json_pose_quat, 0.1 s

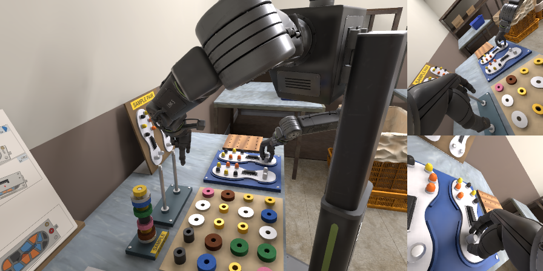R 222 -103 42, 0 0 -100, 94 -33 0, 15, tips 8 24 104, 20 53 105, 5 52 105, -9 35 47, -18 35 42. L 262 343 238, 0 0 -100, -54 84 0, 38, tips 13 -5 104, 12 -73 105, 5 -36 63, -9 -33 55, -18 -33 50. Base. Camera -194 779 572, 61 -69 -40, -76 -65 -3
{"right": {"position": [0.222, -0.103, 0.042], "rotation": [0.000, 0.815, 0.579, 0.001], "gripper": 0.015, "thumb": [0.008, 0.024, 0.104], "index": [0.020, 0.053, 0.105], "middle": [0.005, 0.052, 0.105], "ring": [-0.009, 0.035, 0.047], "little": [-0.018, 0.035, 0.042]}, "left": {"position": [0.262, 0.343, 0.238], "rotation": [0.001, 0.280, -0.960, 0.002], "gripper": 0.038, "thumb": [0.013, -0.005, 0.104], "index": [0.012, -0.073, 0.105], "middle": [0.005, -0.036, 0.063], "ring": [-0.009, -0.033, 0.055], "little": [-0.018, -0.033, 0.050]}, "base": [0.000, 0.000, 0.000]}

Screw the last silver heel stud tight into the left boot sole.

{"right": {"position": [0.221, -0.103, 0.043], "rotation": [0.001, 0.792, 0.610, 0.000], "gripper": 0.023, "thumb": [0.010, 0.019, 0.104], "index": [0.020, 0.059, 0.105], "middle": [0.005, 0.057, 0.104], "little": [-0.018, 0.035, 0.043]}, "left": {"position": [0.262, 0.342, 0.238], "rotation": [0.001, 0.280, -0.960, 0.001], "gripper": 0.037, "thumb": [0.012, -0.004, 0.104], "index": [0.012, -0.074, 0.105]}}
